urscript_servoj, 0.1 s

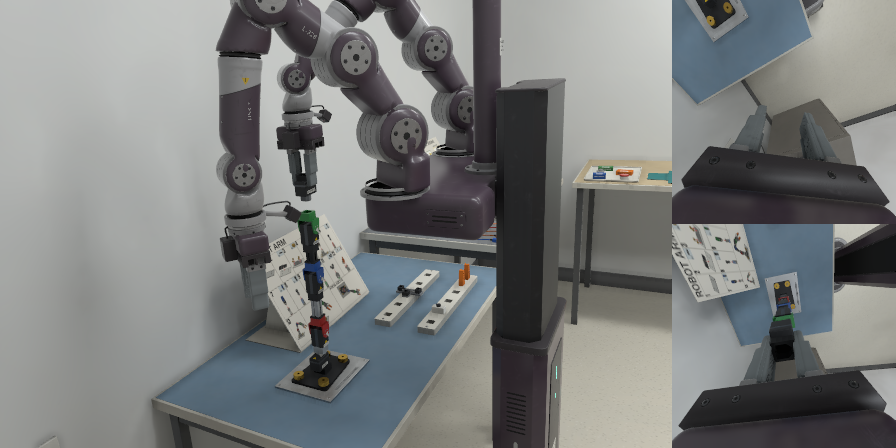R joints -45 28 -5 112 -1 45 -44, 333 84 503, 0 -1 -100, -100 0 0, 28. L joints 52 31 9 132 2 9 -2, 235 414 372, 0 -1 -100, -78 62 -1, 48. Torso joints 901. Base. Camera -364 1106 762, 50 -82 -29, -86 -50 -8
servoj([-0.7872, 0.4972, -0.0808, 1.9468, -0.0092, 0.7876, -0.7748]) # right
rq_move(178) # right
servoj([0.9115, 0.5444, 0.1551, 2.2972, 0.0319, 0.1508, -0.0406]) # left
rq_move(124) # left
set_torso([0.901])
set_base([0.000, 0.000, 0.0000])

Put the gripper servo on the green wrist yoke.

servoj([-0.8111, 0.5273, -0.0892, 1.8966, 0.0008, 0.8107, -0.7586]) # right
rq_move(232) # right
servoj([0.9106, 0.5430, 0.1555, 2.2988, 0.0340, 0.1502, -0.0418]) # left
